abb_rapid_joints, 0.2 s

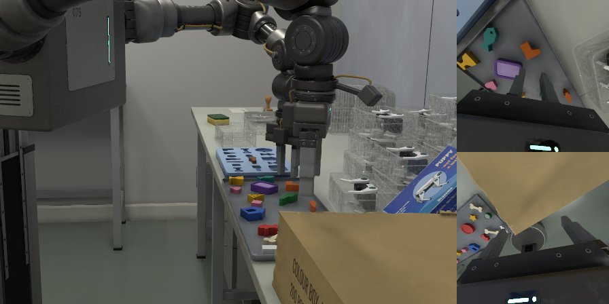R joints 109 22 -114 87 -75 19 154, 582 -206 204, 0 0 -100, 0 -100 0, 110. L joints 95 49 -115 106 -69 -3 27, 479 365 64, 0 0 -100, 87 -48 0, 30. Torso joints 689. Camera 656 -1138 452, -21 95 -22, 98 22 2
T_ROB_R: MoveAbsJ [109.4,21.7,-113.7,86.5,-74.9,18.9,153.6], vmax, fine, tool0;
T_ROB_R: g_MoveTo 110.0;
T_ROB_L: MoveAbsJ [95.2,49.5,-115.2,106.5,-68.7,-2.9,26.8], vmax, fine, tool0;
T_ROB_L: g_MoveTo 30.0;
Set_torso [689.1];

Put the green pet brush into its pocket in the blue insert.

T_ROB_R: MoveAbsJ [109.7,21.7,-113.6,86.7,-75.1,19.1,153.7], vmax, fine, tool0;
T_ROB_L: MoveAbsJ [94.9,42.8,-114.6,105.9,-68.3,-2.2,36.4], vmax, fine, tool0;
Set_torso [686.8];
